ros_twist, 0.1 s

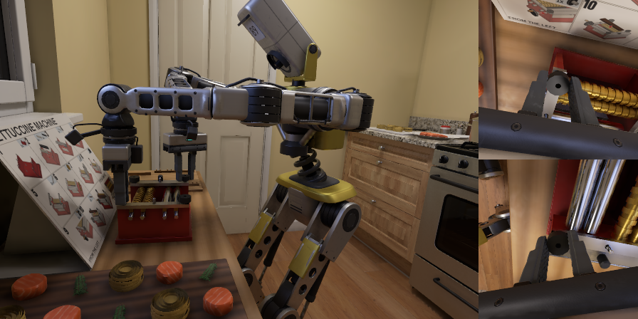R 411 -31 112, 0 0 -100, 100 5 0, 25. L 597 67 112, 0 0 -100, -33 -94 0, 27. Base. Camera 709 703 341, -53 -82 -22, -84 54 5

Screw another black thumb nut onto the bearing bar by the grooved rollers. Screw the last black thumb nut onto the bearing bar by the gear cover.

right_twist: {linear: {x: 0.000, y: 0.000, z: 0.000}, angular: {x: 0.00, y: 0.00, z: 0.00}}
right_gripper: {position: 0.000}
left_twist: {linear: {x: 0.000, y: 0.000, z: 0.000}, angular: {x: 0.00, y: 0.00, z: 0.00}}
left_gripper: {position: 0.000}
cmd_vel: {linear: {x: 0.000, y: 0.000}, angular: {z: 0.00}}
